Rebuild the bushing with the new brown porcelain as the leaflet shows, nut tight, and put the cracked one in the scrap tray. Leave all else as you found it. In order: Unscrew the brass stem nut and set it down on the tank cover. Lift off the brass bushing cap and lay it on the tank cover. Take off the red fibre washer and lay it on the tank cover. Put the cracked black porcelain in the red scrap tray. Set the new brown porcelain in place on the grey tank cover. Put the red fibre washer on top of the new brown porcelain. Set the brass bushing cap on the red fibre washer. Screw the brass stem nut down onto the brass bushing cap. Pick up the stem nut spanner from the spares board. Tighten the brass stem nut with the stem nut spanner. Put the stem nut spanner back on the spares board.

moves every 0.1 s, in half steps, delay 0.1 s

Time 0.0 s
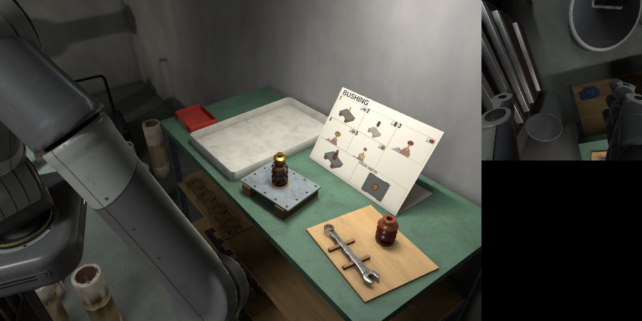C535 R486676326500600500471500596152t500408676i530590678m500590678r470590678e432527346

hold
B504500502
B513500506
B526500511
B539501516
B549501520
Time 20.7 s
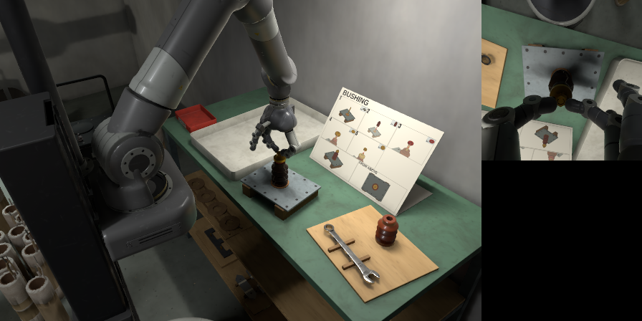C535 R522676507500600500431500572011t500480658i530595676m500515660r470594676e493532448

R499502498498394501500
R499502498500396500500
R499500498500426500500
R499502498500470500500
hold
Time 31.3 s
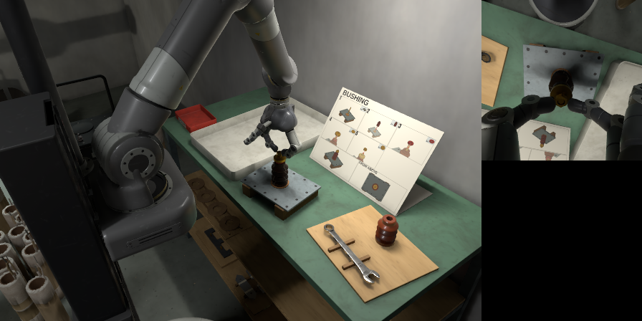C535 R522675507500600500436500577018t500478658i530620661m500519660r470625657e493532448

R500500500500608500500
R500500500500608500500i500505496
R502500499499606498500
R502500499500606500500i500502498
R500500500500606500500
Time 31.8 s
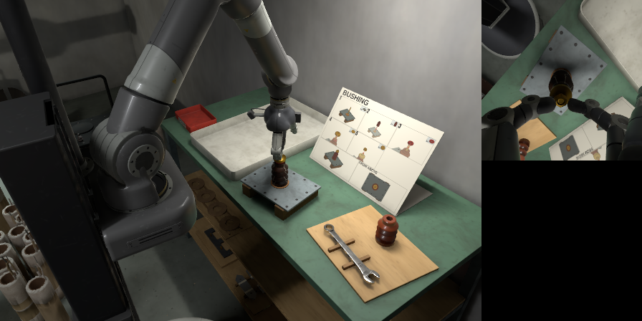C535 R523675507500600500534500594018t500478658i530625657m500519660r470625657e484531455

R501500497500606500500
R500500500500606500500
R500500500500606500500
R499500498500606500500
R499500498500608500500
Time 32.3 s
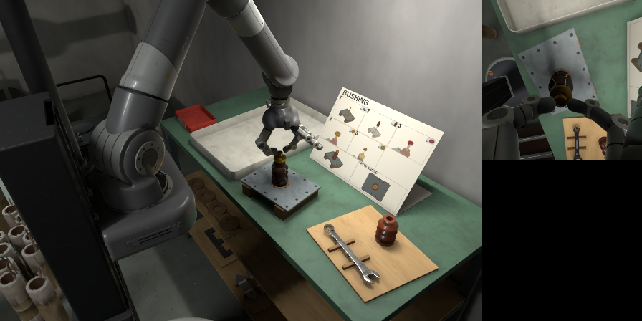C535 R523675507500600500598500518018t500478658i530624657m500519660r470625657e476531462

R499500498499608498500e460510535
R499500498499606498500
R500500500500606500500
R499500498500606500500
R499500498500606500500
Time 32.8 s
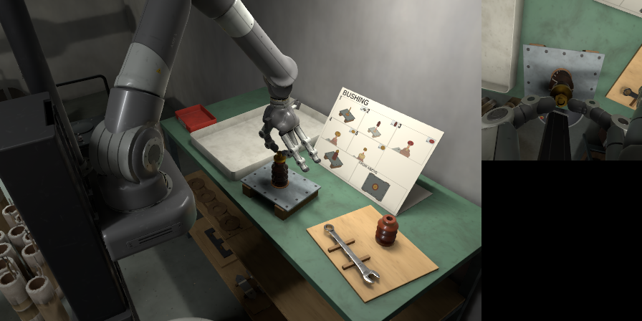C535 R523675506500600500572500430018t500478658i530624657m500519660r470625657e466533471

R498500501500606500500
R500500500500606500500
R500500500499608498500
R497502499497608499500
R498500501500606500500
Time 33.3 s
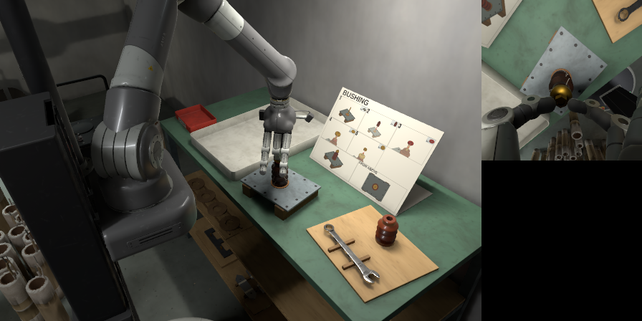C535 R523675506500600500476500403018t500478658i530624657m500519660r470625657e456538479

R501500502500606500500
R500500500500606500500
R498500501500592500500
R500500500500552500500
hold
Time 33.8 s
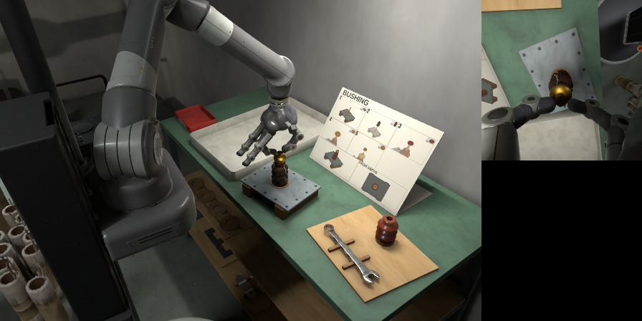C535 R522675507500600500405500468018t500478658i530624657m500519660r470625657e445547488

hold
hold
Rt500505500m500495500
hold
Rt500505500m500495500
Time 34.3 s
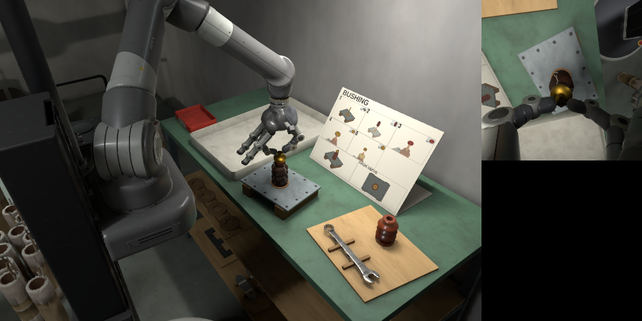C535 R522675507500600500403500474016t500479658i530624657m500518660r470625657e445548488

Rt500500499m500499499
Rt500501498i500498502m500496497r500498501
Rt500502498i500493505m500495497r500495504
R499502498500486500500i500493506r500494505
R499500498500444500500t500503498i500492506m500495498r500492506
R499500498500408500500t500504498i500492506m500494498r500492506
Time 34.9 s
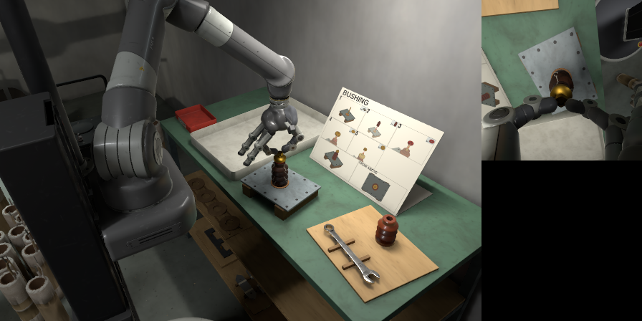C535 R522675507500600500405500470012t500481658i530619662m500516660r470620661e445547488

R501500497500394500500i500492506m500493497r500492506
R501500497500392500500t500505498i500492505r500492505
R502502499500392500500i500492505r500492505
R502502499500394500500i500492505r500492505
R502500499500394500500i500492505r500492505
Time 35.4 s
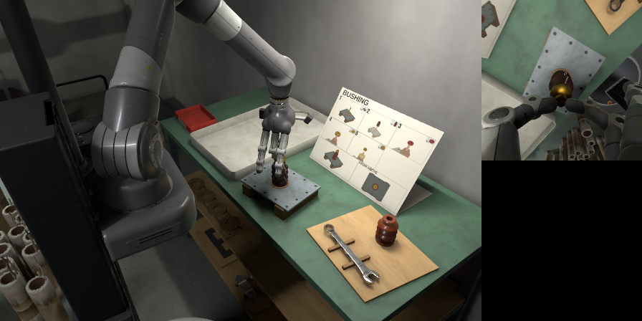C535 R522675506500600500462500407012t500481658i530608669m500515660r470609669e455539480

R502500499500392500500i500493503r500492504
R502502499500392500500
R502502499500394500500t500505497i500497501r500496502
R502502499500394500500i500497501r500496502
R500502500501392502500
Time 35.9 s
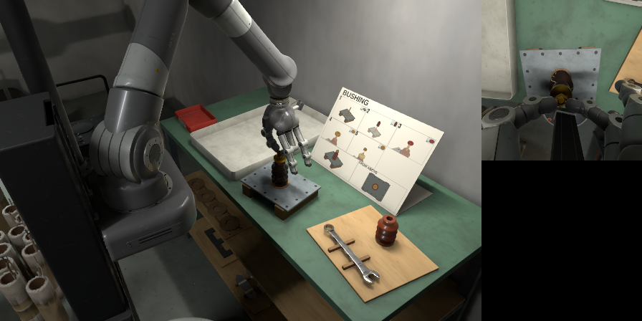C535 R523675506501600500569499428012t500481658i530598675m500515660r470598675e465533471

R500502500501394502500
R500500500500394500500
R500500500500392500500
R500502500500392500500
R500502500500394500500
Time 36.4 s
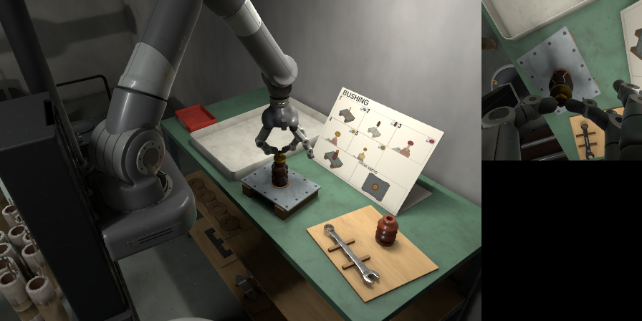C535 R523675507501600500597499524012t500481658i530595676m500516660r470595676e475531463

R500502500498394501500
R500502500499394503500
R500502500501394502500
R498502501500392500500
R498502501500392500500
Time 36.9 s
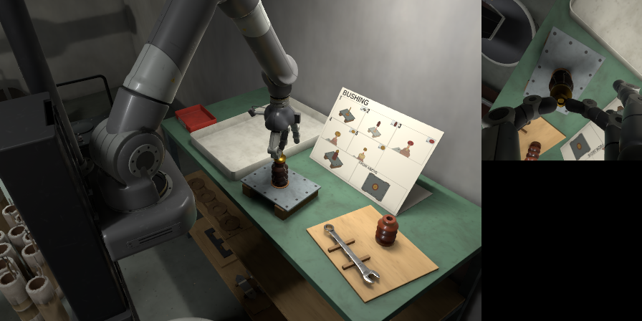C535 R523675507500600500528500596012t500481658i530595676m500515660r470595677e484531455

R498502501501394502500
R499502498501394502500
R499502498500392500500
R499502498500392500500
R499502498498394501500e523508482
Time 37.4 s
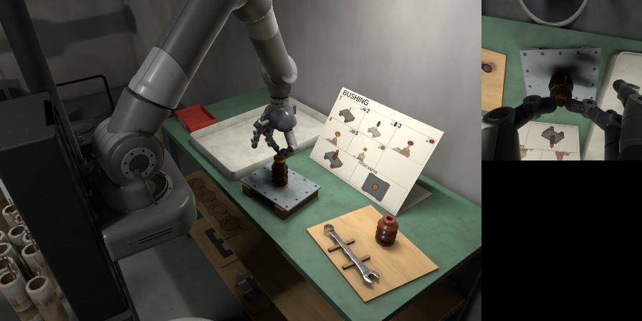C535 R522675507500600500430500572012t500481658i530595676m500515660r470595677e492532448

R499502498498394501500
R499502498500394500500
R499500498500406500500
R500502500500448500500
R500502500
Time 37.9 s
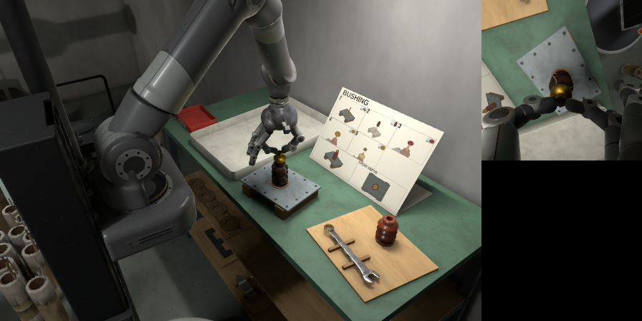C535 R522675507500600500402500480012t500481658i530595676m500515660r470595677e499534442

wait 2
Rt500503498m500495498
Rt500501500m500499500
Rt500499500m500501500
Rt500497500m500503500
Rt500496500m500504500
Rt500495500i500504498m500506500r500504498
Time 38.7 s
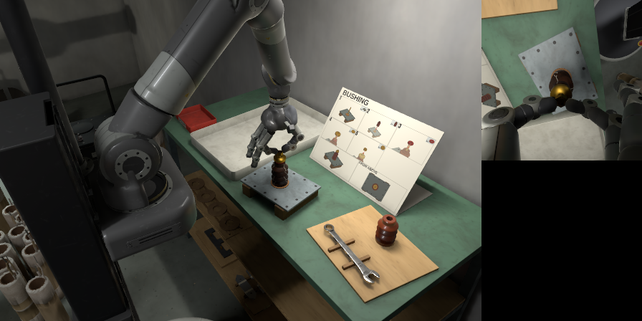C535 R522675507500600500403500474013t500480658i530595676m500516660r470595677e500535442

Ri500515492r500516491
Ri500517491r500520488
Ri500520488r500516490
Ri500515489r500514490
R500500500500514500500i500510492r500510492
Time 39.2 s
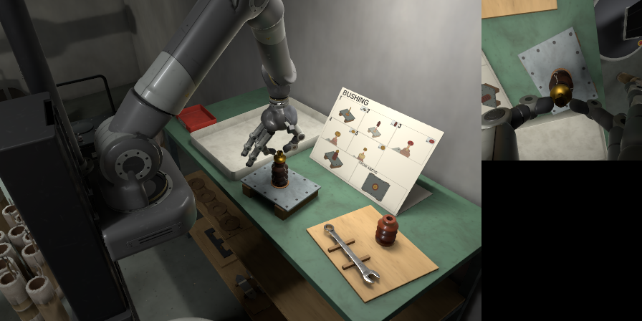C535 R522675507500600500403500474024t500475658i530613666m500522660r470613666e500535442

R500500500500554500500i500505496r500508494
R500500500500592500500r500505496
R498498501500606500500i500505496
R501498502500608500500
R503500501500608500500r500501499
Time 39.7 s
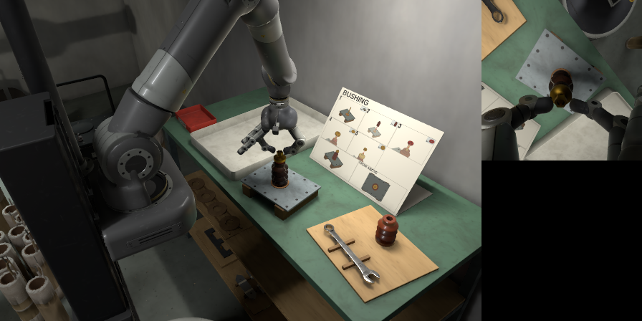C535 R522675507500600500403500524024t500475658i530623658m500522660r470625657e495533446

R500500500500608500500r500502498
R500500500500606500500i500502498
R500500500500606500500
R502500499500606500500
R502500499500606500500r500503497
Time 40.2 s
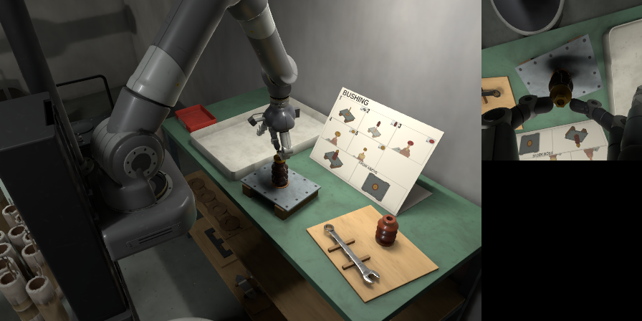C535 R522675507500600500482500598024t500475658i530623659m500522660r470623659e488531452

R500500500500606500500
R500500500500608500500
R501500497500608500500
R501500497500606500500
R499500498500606500500
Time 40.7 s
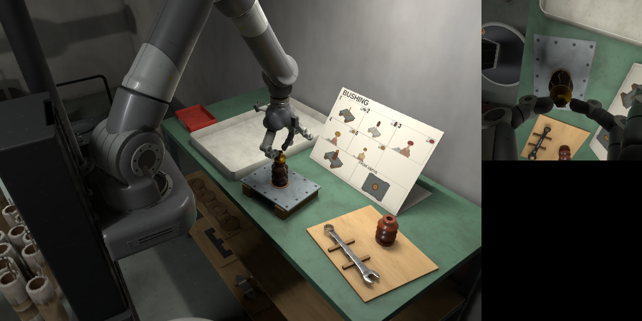C535 R523675507500600500570500572024t500475658i530623659m500522660r470622659e480531459

R499500498500606500500e461504532
R499500498500606500500
R500500500500606500500
R500498500499608498500
R500500500499608498500
